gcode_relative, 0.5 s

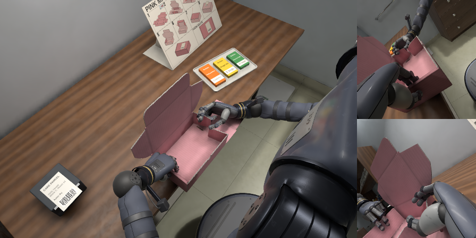R 390 -108 853, 2 100 -7, 96 0 30, 30, tips 19 28 123, 24 73 125, 7 73 125, -10 41 64, -21 39 58. L 374 127 839, 0 -18 -98, 1 98 -18, 13, tips 15 -44 123, 23 -71 129, 0 -72 132, -10 -41 60, -21 -41 54. Base. Camera 136 355 1648, 36 -43 -83, -78 -63 -2

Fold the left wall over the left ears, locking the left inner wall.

T1 G91 G1 X0.0 Y0.0 Z0.0 A0.0 B0.0 C0.0 S36.4
T2 G91 G1 X-0.3 Y-0.4 Z-0.7 A-2.2 B0.1 C-0.1 S0.0
T2 M100 (thumb) 5.0 -20.3 -19.0
T2 M100 (index) -4.9 32.3 -14.3
T2 M100 (middle) 3.0 24.0 -15.5
T2 M100 (ring) -0.8 0.6 0.6
T2 M100 (little) 0.5 0.1 0.5
